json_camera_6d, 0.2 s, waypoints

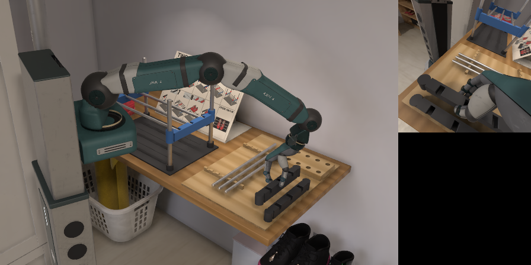R 256 167 1480, 0 100 1, -71 -1 71, 20, tips 15 29 124, 24 63 125, 7 65 125. Base. Camera 929, 2 -88 -48
{"arm": {"position": [0.256, 0.167, 1.480], "rotation": [-0.707, 0.009, -0.707, -0.707, -0.010, 0.707], "gripper": 0.020, "thumb": [0.015, 0.029, 0.124], "index": [0.024, 0.063, 0.125], "middle": [0.007, 0.065, 0.125]}, "base": [0.000, 0.000, 0.000]}

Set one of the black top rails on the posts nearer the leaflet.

{"arm": {"position": [0.256, 0.126, 1.457], "rotation": [-0.707, 0.008, -0.707, -0.707, -0.013, 0.707], "gripper": 0.005, "thumb": [0.017, 0.048, 0.118], "index": [0.023, 0.054, 0.122], "middle": [0.006, 0.054, 0.121]}, "base": [0.000, 0.000, 0.000]}
